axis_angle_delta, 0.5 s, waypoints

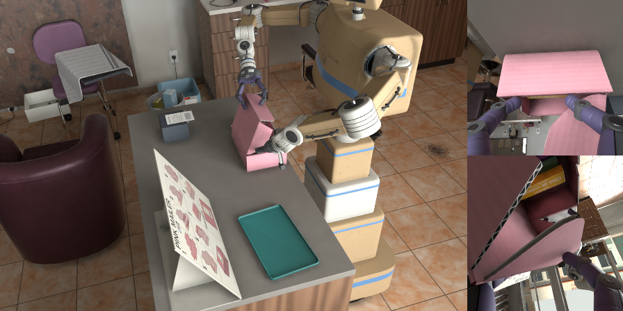R 402 -5 1084, 13 82 -56, -91 33 26, 45, tips 0 -31 147, 0 31 147. L 381 140 967, -1 -73 -68, 100 -1 0, 57, tips 0 34 145, 0 -39 145. Base. Camera 780 1359 1924, -17 -78 -61, -97 25 -5

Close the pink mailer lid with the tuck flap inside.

right position: -3.2 0.6 -4.3; rotation: -0.11 -0.83 0.54 21.9; gripper: 4.4; thumb: 0.0 0.1 -0.1; index: 0.0 0.0 -0.1
left position: -0.3 0.1 -1.6; rotation: 0.96 0.25 0.11 1.5; gripper: 4.2; thumb: 0.0 -0.4 0.0; index: 0.0 1.2 0.0
base: 0.0 0.0 0.0
